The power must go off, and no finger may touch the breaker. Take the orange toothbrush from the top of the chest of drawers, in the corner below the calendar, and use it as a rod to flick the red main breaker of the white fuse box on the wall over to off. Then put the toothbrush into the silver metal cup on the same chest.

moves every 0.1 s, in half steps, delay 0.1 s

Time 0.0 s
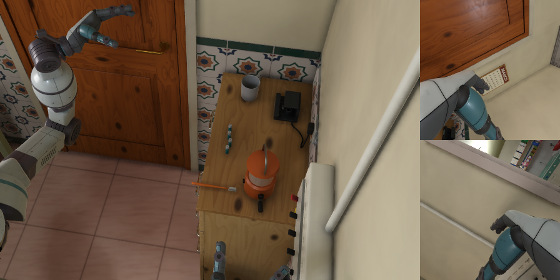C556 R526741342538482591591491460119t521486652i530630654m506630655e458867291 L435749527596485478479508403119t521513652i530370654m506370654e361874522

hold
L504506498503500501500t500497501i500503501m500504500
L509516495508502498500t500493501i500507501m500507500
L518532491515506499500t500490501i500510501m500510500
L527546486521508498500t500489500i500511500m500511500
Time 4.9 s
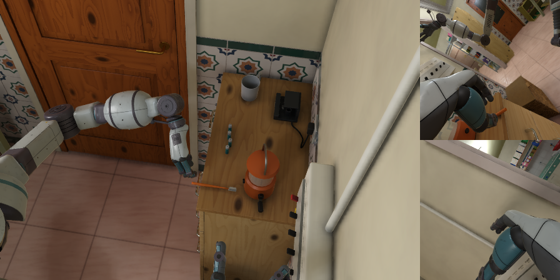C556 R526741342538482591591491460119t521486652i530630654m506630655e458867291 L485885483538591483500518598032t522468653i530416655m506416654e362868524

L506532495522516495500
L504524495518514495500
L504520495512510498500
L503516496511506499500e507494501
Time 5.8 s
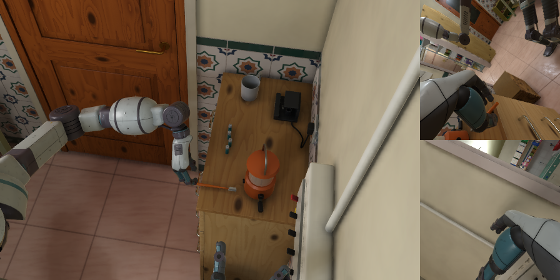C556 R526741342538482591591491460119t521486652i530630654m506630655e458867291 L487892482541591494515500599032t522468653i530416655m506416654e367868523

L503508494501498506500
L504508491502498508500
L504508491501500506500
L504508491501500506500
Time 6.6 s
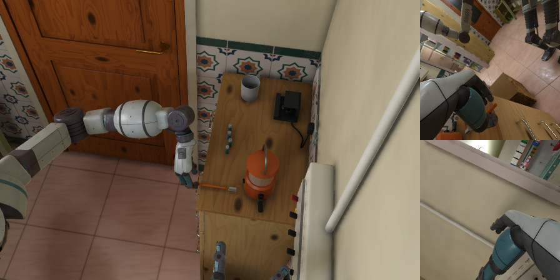C556 R526741342538482591591491460119t521486652i530630654m506630655e458867291 L488896480534594495514500599032t522468653i530416655m506416654e372869521

L506508495499498503500
L504510495499498503500
L504510495
L506510495
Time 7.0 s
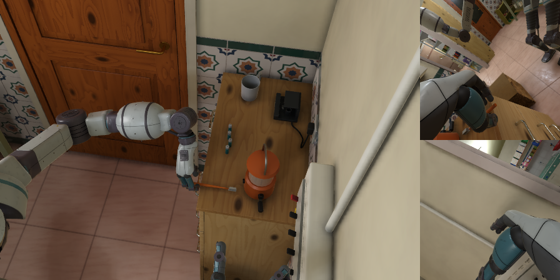C556 R526741342538482591591491460119t521486652i530630654m506630655e458867291 L489897479531595496513500599032t522468653i530416655m506416654e374870520

L506510495
L507508496
L507508496
L507510496
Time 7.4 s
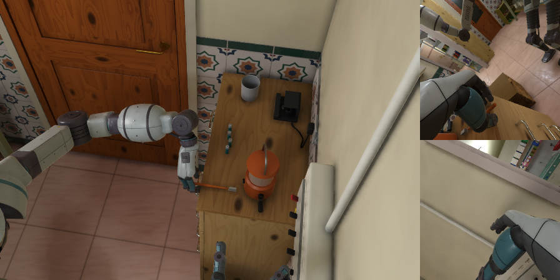C556 R526741342538482591591491460119t521486652i530630654m506630655e458867291 L490899478531595496513500599032t522468653i530416655m506416654e375871519

L507510496
L507510496
L500500500
hold
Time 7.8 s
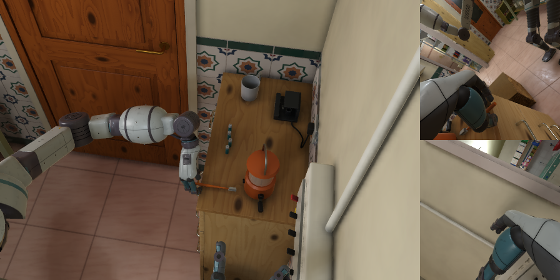C556 R526741342538482591591491460119t521486652i530630654m506630655e458867291 L491901477531595495513500599032t522468653i530416655m506416654e376872518

hold
hold
hold
hold
Li500501500
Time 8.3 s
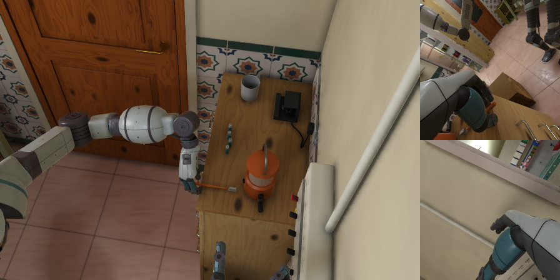C556 R526741342538482591591491460119t521486652i530630654m506630655e458867291 L491901477531595496513500599032t522468653i530416655m506416654e376872519

Lt500497501i500504500m500503501
Lt500496501i500505500m500504501
Li500505500m500505500
Lt500495500i500505500m500506500
Lt500494500i500505500m500506500
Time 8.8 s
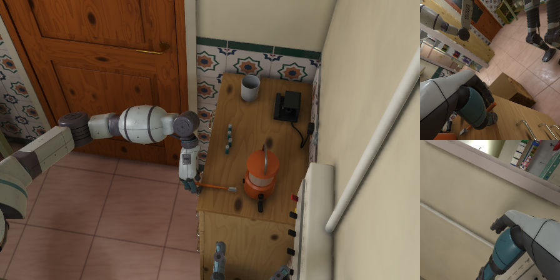C556 R526741342538482591591491460119t521486652i530630654m506630655e458867291 L491901477531595496513500599024t522465654i530421655m506420655e376872519

Lt500494500i500506500m500505500
Lt500495500i500506500m500505500
Lt500494500i500506500m500505500
Lt500494500i500506500m500505500
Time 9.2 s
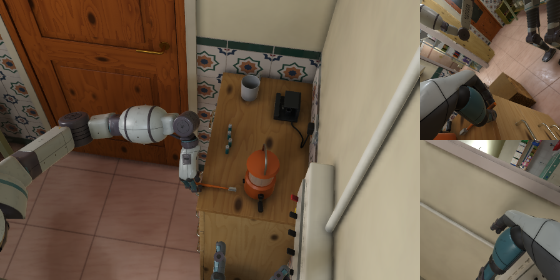C556 R526741342538482591591491460119t521486652i530630654m506630655e458867291 L491901477531595496513500599011t522458654i530428655m506426655e376872519

Lt499494500i500506500m500505500
Lt500494498i500504498m500502499
Lt501485495i500509496m500504498
Lt502476490i499514493m500506496
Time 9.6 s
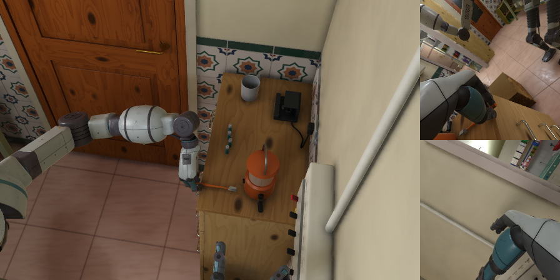C556 R526741342538482591591491460119t521486652i530630654m506630655e458867291 L491901477531595496513500599006t522457654i530431655m506430655e376872519

Lt503474490i499516494m500507497
Li499517493m500508496
hold
L500492500m501508497
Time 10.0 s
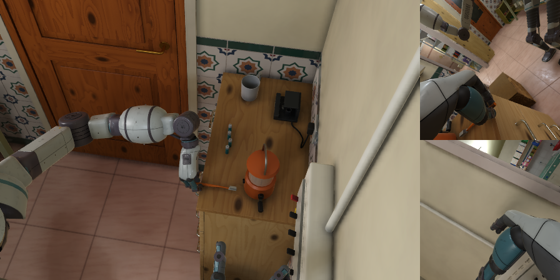C556 R526741342538482591591491460119t521486652i530630654m506630655e458867291 L491901477531595496513500599004t522455653i529431655m505430654e376872519

L497478499499498503500
L496458497496494505500
L495440496492488506500
L499424494488482511500
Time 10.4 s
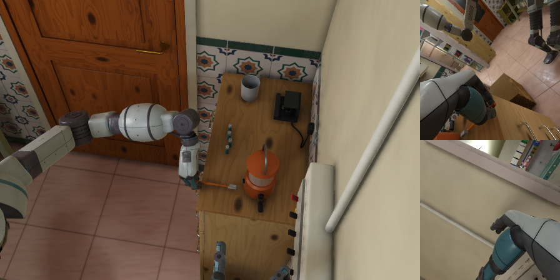C556 R526741342538482591591491460119t521486652i530630654m506630655e458867291 L490895477529596495510502599004t522455653i529431654m506430654e376871519

L502412490484476517500
L506408486483472520500
L510404481486470521500
L513404477486468521500
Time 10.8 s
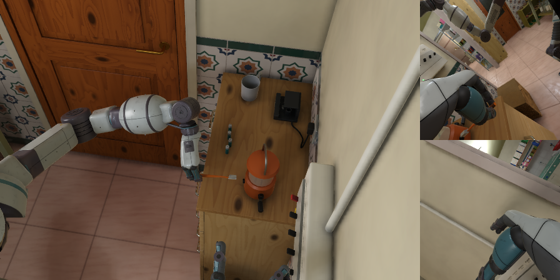C556 R526741343538482591591491460119t521486652i530630654m506630655e458867291 L490878475519598490492512599004t522455653i529431654m506430654e379867520

L516404474488466520500e533466499
L518406470488466520500e533464499
L520404469490466519500
L523406466490466519500
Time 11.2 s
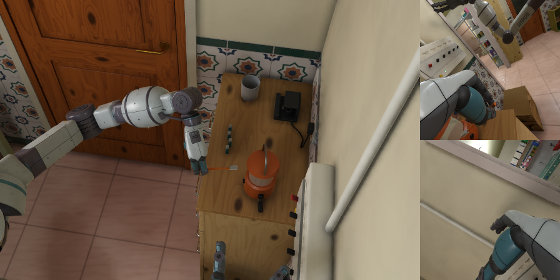C556 R526741342538482591591491460119t521486652i530630654m506630655e457866291 L493859469508599485468517593004t522455653i529431654m506430654e386860519

L527404466490464519500
L530406462490464519500
L531406461490464516500
L532404458490462515500
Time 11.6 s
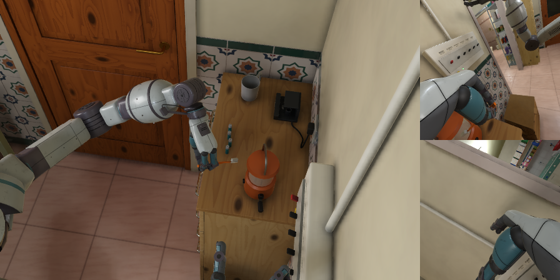C556 R526741342538482591591491460119t521486652i530630654m506630655e457867291 L498840462498598479444516581004t522455653i529431654m506430654e396853517

L534404457489462513500
L538406455486462512500
L541406454485464510500
L542408455481464507500e541458479
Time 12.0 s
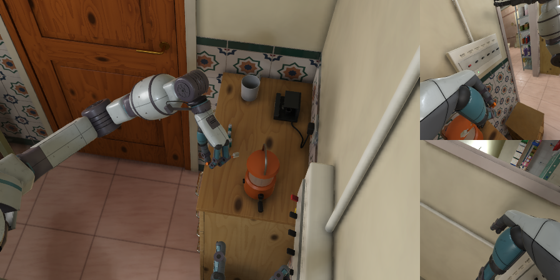C556 R526741342538482591591491460119t521486652i530630654m506630655e457867291 L505823454495596472426515565003t522455653i529431654m506430654e406845513

L544410454480464506500e538462478
L544414454478466505500e535466477
L546416454477466503500
L549420456474468502500
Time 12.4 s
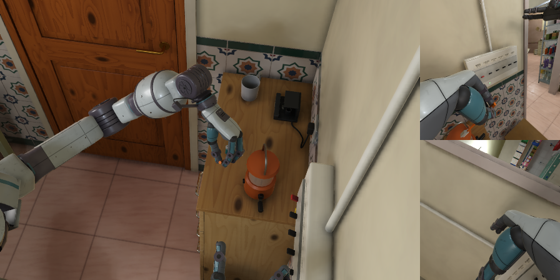C556 R526741342538482591591491460119t521486652i530630654m506630655e457867291 L515803443499590457410518540003t522455653i529431654m506430654e415837507

L549426456471468501500
L548432459469470501500
L548436462469472501500
L549442463469472501500
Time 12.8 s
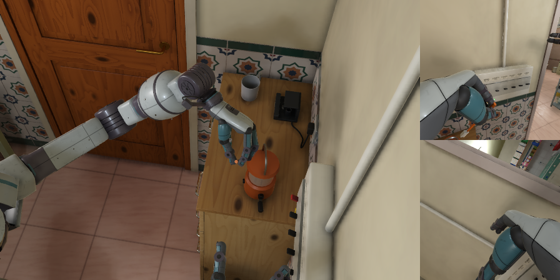C556 R526741342538482591591491460119t521486652i530630654m506630655e457867291 L525787434508580441404521516003t522455653i529431654m506430654e422832502

L551446464469472501500
L552450466467474501500
L553456468467474501500
L552464470466474504500
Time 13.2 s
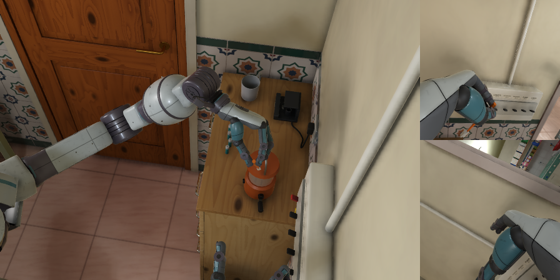C556 R526741342538482591591491460119t521486652i530630654m506630655e457867291 L536775426518566427402520494003t522455653i529431654m506430654e428830495

L553468472467474506500
L552472475469474505500
L551476478471474506500e520496474
L546484480474476507500e517494477
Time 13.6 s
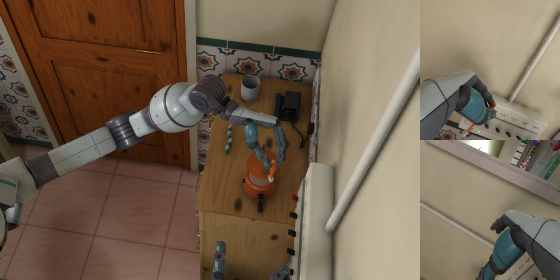C556 R526741342538482591591491460119t521486652i530630654m506630655e457867291 L547768420529550419405513473003t522455653i529431654m506430654e433830489

L542486485477480508500
L535490489481484507500
L528492490485486506500
L520494492488488504500
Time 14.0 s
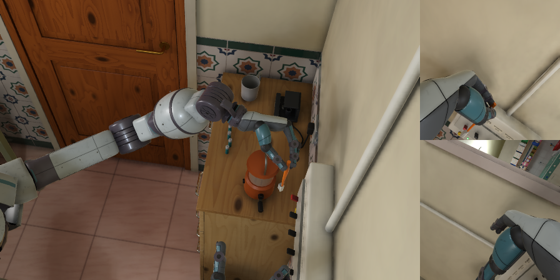C556 R526741342538482591591491460119t521486652i530630654m506630655e458867291 L555765417537540416408502460003t522455653i529431654m506430654e436828484

L515496494493490504500
L510498497495494503500
hold
hold
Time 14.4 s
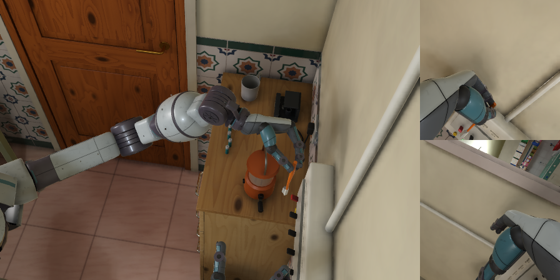C556 R526741342538482591591491460119t521486652i530630654m506630655e458867291 L558764416541536416411498455003t522455653i529431654m506430654e438828481

hold
L509506504501500497500
L518512509500500496500
L524520512500500496500
L522520511499500494500
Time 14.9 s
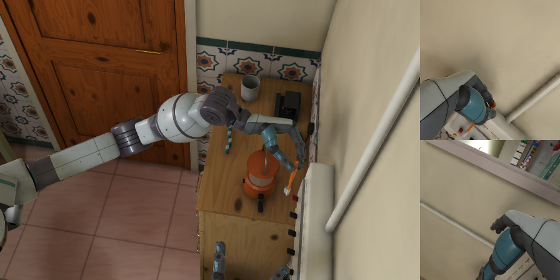C556 R526741342538482591591491460119t521486652i530630654m506630655e458867291 L560765417542535416411499455003t522455653i529431654m506430654e438829481

L514520509
L505520506500500496500
L499520503
L498522501501500497500t502475490
